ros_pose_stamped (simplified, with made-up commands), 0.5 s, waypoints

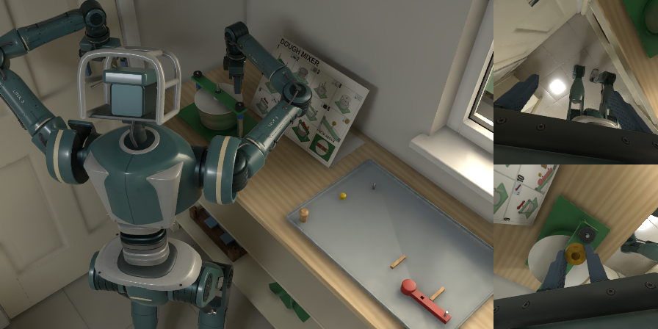R 528 -157 1041, 0 -1 -100, -99 -11 1, 29. L 357 218 1176, 0 0 -100, 0 -100 0, 110. Base. Camera -905 -449 2203, 68 13 -73, 17 -98 -1
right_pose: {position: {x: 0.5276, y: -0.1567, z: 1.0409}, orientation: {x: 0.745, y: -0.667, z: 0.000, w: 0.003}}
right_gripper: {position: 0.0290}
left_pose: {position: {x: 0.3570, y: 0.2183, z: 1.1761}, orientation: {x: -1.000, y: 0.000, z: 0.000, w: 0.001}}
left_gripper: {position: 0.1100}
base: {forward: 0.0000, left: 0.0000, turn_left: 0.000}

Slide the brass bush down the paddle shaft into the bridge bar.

right_pose: {position: {x: 0.5782, y: -0.0746, z: 1.0583}, orientation: {x: 0.746, y: -0.666, z: 0.002, w: 0.001}}
right_gripper: {position: 0.0002}
left_pose: {position: {x: 0.3571, y: 0.2183, z: 1.1766}, orientation: {x: -1.000, y: 0.000, z: 0.000, w: 0.000}}
base: {forward: 0.0000, left: -0.0001, turn_left: 0.000}
